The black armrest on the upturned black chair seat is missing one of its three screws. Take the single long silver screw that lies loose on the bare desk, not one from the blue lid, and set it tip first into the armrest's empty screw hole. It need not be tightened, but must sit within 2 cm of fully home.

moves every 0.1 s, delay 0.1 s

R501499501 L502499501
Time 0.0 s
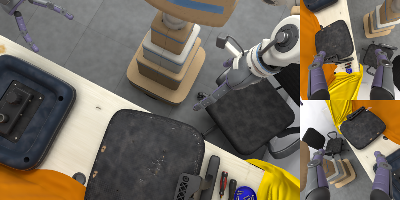C579 R427653331561557445422531446126t500426646i500574647e397617429 L539634286470595497558521579126t500575646i500426647e607581318

hold
R502498501
L501499501
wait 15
R501500501 L502501501
R501504501e499508497 L502504501e497509493
R502509500e498516496 L501509501e496517489
R501514500e498521496 L501514500e495522490
R501517500e498524496 L501518500e496525492
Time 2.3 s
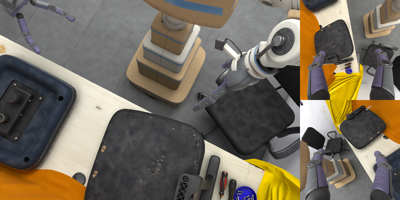C579 R428657331561557445422531446126t500426646i500574647e396620428 L539638286470595497558521578126t500575646i500426647e606585316

R501521501e498527496 L501522501e498525494
R502525501e498528496 L501525502e501525494
R502522501e498525496 L502523501e500523496
R501520501e499524497 L502521501e498521498
R501518501e499523497 L501519501e498520500
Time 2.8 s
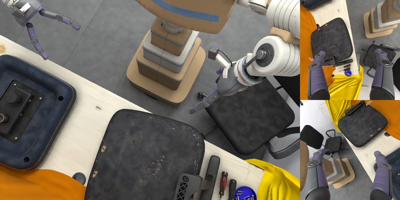C579 R427670331561557445422531446126t500426646i500574647e395635427 L539651286470595497558521578126t500575646i500426647e607599313

R501518501e499523496 L501519501e498520499
R501520501e499523496 L502520501e498521498
R502518500e499522496 L502519501e498520499
R502519501e499523496 L501519501e498520499
R501519501e499523497 L501519501e498520499
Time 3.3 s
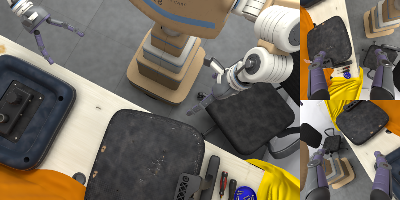C579 R427681331561557445422531446126t500426646i500574647e394648427 L539662286470595497558521579126t500575646i500426647e607610313

R501518501e499522497 L501519501e498520498
R502520501e499522497 L501520501e499521497
R502518500e499520497 L501519500e498520498
R502518500e499520497 L502519501e498520499
R501518501e499521497 L502518501e498520499
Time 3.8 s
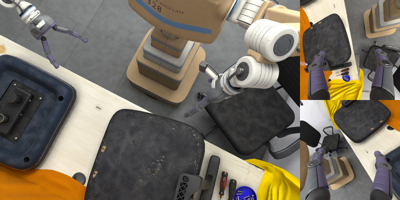C579 R427692331561557445422531446126t500426646i500574647e394660426 L539673286470595497558521579126t500575646i500426647e607621312

R501520501e499523497 L501520501e498521498
R501519501e499522497 L501519501e498521498
R501519501e499522497 L501520501e499521498
R502518501e499522497 L501519501e499521498
R502518501e499522497 L502519501e498520498
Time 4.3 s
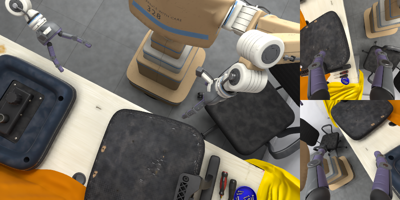C579 R427704331561557445422531446126t500426646i500574647e393673426 L539685286470595497558521579126t500575646i500426647e607633311

R501516501e499521497 L502517501e498519499
R501512501e499519496 L501513501e496517501
R501507501e499513496 L501507501e496511501
hold
hold
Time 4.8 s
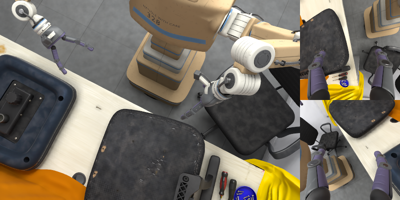C579 R427711331561557445422531446126t500426646i500574647e393683426 L539692286470595497558521578126t500575646i500426647e607642312

hold
hold
hold
R502500499502503498500t500504500i500496500 Lt500496500i500505500
R502501498504507496500t500512500i500488500 Lt500488500i500512500
R502502497507511494500 Lt500488500i500512500
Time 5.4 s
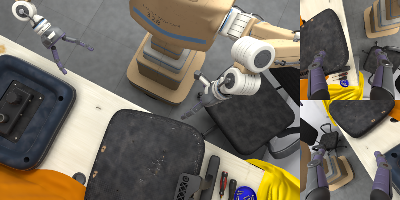C579 R427711331560557445421533448126t500427646i500573647e392684426 L539692286470595497558521578126t500574646i500427647e607642312

R502503497509513492500t500510499i500490499 Lt500490500i500511500
R503504496509514492500t500507500i500490500 Lt500493500i500511500
R503504495509514491500t500506500i500489500 Lt500495500i500511500
R503503495509514491500t500505500i500488500 Lt500495500i500511500
R502503496509514491500t500506500i500489499 Lt500494499i500511498
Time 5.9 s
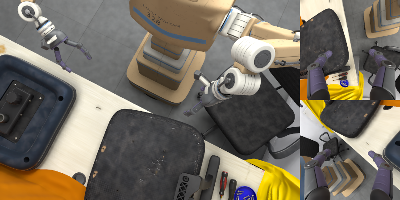C579 R428713328555558440418551474096t500442646i500555647e392685426 L539692286470595497558521579095t500558646i500446647e607642312

R502503496509514491500t500507500i500489494 Lt500493500i500511494
R503504496509514491500t500508500i500488489 Lt500492500i500512489
R503504496508514491500t500508499i500487485 Lt500492499i500513486
R502503495509514490500t500508496i500489489 Lt500492496i500511490
R502503495509514490500t500508492i500489494 Lt500492492i500510494
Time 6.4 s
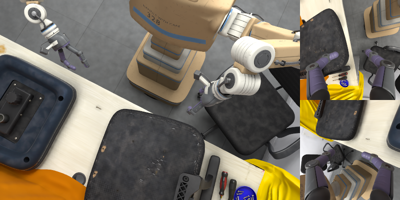C579 R429716325549559436426567506065t500453646i500535636e392686425 L539692286470595497558521578065t500547646i500465636e607642312

R502503495509514491500t500508490i500490499 Lt500491490i500509498
R502503495509513490500t500512488i500493500 Lt500488488i500506499
R503504495509513490500t500510492i500495500 Lt500490492i500505500
R503504495509513490500t500508495i500495500 Lt500493495i500505500
R502504495509513490500t500505499 Lt500495498
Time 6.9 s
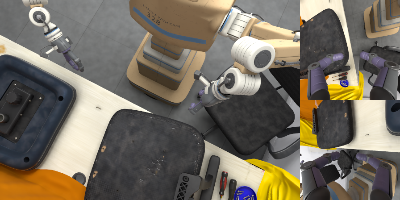C579 R429719322544562435446576535036t500469632i500522631e392686422 L539692286470595497558521578037t500530632i500477631e607642312

R502504495508513490500t500505500 Lt500495499
R503504494509513490500t500507500 Lt500494500
R503504494509512490500t500504499i500497499e502495489 Lt500496499i500503498
R502504494509512490500t500507497i500491495 Lt500492497i500511494
R502504494509513490500t500501499i500498499 Lt500500499i500503499
